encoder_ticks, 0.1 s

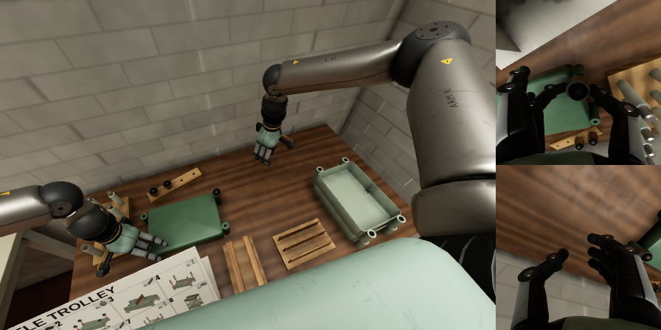R joints 105 34 -123 92 -65 11 21, 572 -231 192, 1 0 -100, -59 81 0, 30, tips 0 -25 145, 23 23 146, 0 23 146, -23 23 146. L joints 89 57 -119 121 -63 -13 38, 387 272 97, -2 -4 -100, 38 93 -4, 30, tips 0 24 144, 23 -79 145, 0 -23 146, -23 -80 145. Torso joints 734. Base. Camera 128 -20 753, 59 -17 -79, -28 -96 0
3243,2434,652,3092,1310,2176,2282,30,0,-25,145,23,23,146,0,23,146,-23,23,146,3065,2699,698,3429,1328,1897,2484,30,0,24,144,23,-79,145,0,-23,146,-23,-80,145,734,0,0,2048

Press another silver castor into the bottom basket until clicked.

3243,2434,652,3092,1310,2176,2282,30,0,-25,145,23,23,146,0,23,146,-23,23,146,3057,2697,696,3424,1336,1891,2479,15,0,-16,120,23,-79,145,0,33,102,-23,-79,145,734,0,0,2048
